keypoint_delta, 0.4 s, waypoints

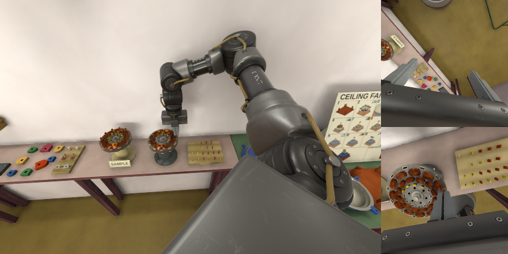R -70 508 504, 0 100 0, 100 0 7, 2. L -554 194 110, 0 100 0, -69 0 -72, 110. Base. Head -46 43. Camera 693, 0 68 73, 100 0 0

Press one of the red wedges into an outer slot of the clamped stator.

R506511499484498500493501501 L500500500 B500500500
